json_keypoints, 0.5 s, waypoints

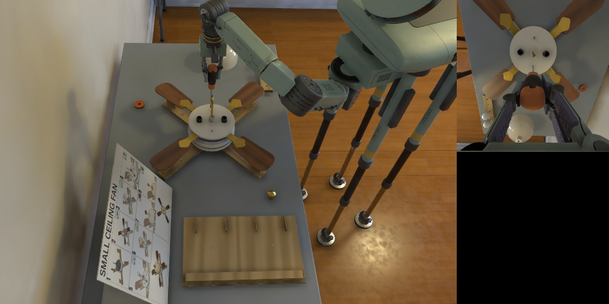R 658 -179 1065, 0 0 -100, 96 -29 0, 31. Base. Camera 1072 823 2042, -27 -54 -79, -92 39 5
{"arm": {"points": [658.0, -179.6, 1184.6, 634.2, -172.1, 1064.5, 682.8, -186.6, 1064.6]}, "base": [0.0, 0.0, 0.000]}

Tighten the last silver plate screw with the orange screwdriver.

{"arm": {"points": [655.8, -179.5, 1179.3, 634.0, -174.6, 1059.3, 678.5, -183.9, 1059.4]}, "base": [-0.1, 0.0, 0.000]}
